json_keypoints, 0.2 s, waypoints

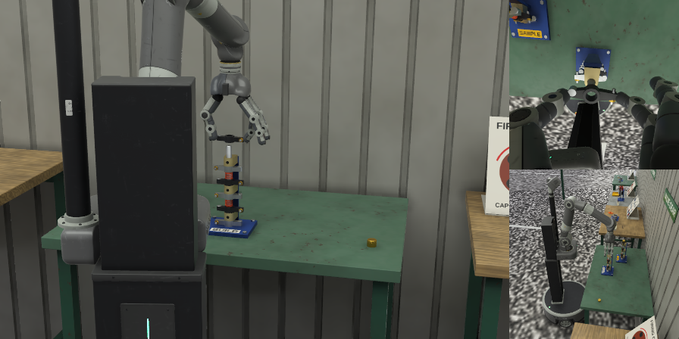R 481 -144 286, 0 0 -100, -19 -98 0, 73, tips 0 -51 176, 30 95 176, 0 45 178, -30 95 176. Base. Camera -1556 -236 757, 96 1 -27, 1 -100 1
{"arm": {"points": [480.5, -143.4, 406.2, 489.9, -98.0, 286.1, 472.0, -189.3, 286.2], "thumb": [0.0, -51.0, 175.8], "index": [30.3, 95.1, 176.2], "middle": [0.0, 45.4, 178.1], "ring": [-30.3, 95.1, 175.7]}, "base": [0.0, 0.0, 0.000]}

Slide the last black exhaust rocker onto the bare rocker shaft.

{"arm": {"points": [480.5, -141.4, 399.9, 488.6, -103.6, 279.7, 474.6, -180.7, 280.1], "thumb": [0.0, -42.8, 175.5], "index": [30.3, 95.4, 176.0], "middle": [0.0, 32.5, 176.8], "ring": [-30.3, 94.7, 175.9]}, "base": [0.1, 0.0, 0.000]}
